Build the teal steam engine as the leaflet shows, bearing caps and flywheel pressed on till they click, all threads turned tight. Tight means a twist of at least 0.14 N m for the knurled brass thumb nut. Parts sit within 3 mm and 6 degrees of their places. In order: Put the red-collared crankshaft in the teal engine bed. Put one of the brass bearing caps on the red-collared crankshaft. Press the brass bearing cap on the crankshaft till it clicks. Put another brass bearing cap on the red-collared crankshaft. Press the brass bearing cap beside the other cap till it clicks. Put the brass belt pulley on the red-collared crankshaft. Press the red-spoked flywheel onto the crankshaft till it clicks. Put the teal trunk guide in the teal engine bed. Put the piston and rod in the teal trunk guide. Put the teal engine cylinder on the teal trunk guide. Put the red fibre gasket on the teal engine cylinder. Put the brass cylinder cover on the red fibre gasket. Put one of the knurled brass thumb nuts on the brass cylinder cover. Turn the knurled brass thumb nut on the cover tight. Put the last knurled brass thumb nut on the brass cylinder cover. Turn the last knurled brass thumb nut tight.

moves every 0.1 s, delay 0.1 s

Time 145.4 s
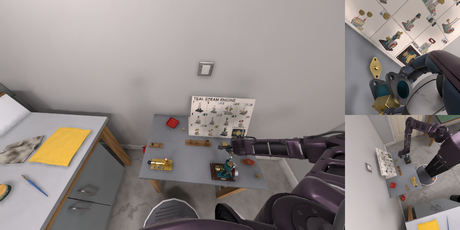C548 R586655322521597489533504594040t513513605i521566605m505565605r491536547l482535543e606564276

R500486490499481501500
R500486490499481501500
R501486491500480501500
R501486491500480501500
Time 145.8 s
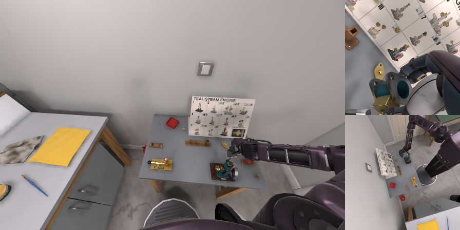C548 R587650318523597494506505600040t513513605i521566605m505565605r491536547l482535543e611560265

R500485491500480501500
R500486491500481501500
R501486491500481501500
R501486490500480501500
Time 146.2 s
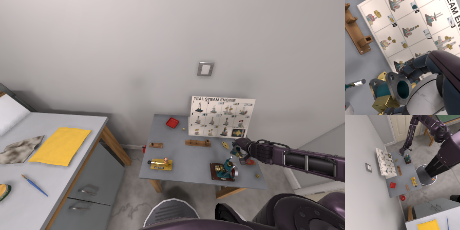C548 R587644315522597500478505598040t513513605i521566605m505565605r491536547l482535543e614556254

R500486490500480501500
R500487490499480500500
R500487491499480500500
R500487491500481501500
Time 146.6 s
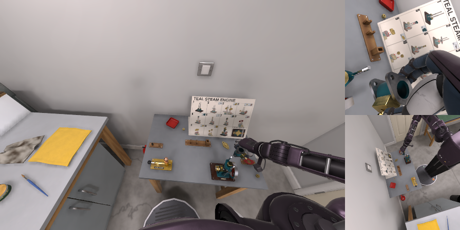C548 R588639311521598506452505588040t513513605i521566605m505565605r491536547l482535543e615551246

R500487492500482501500
R499490493500485500500
R498493495500489500500
R498495496500491500500
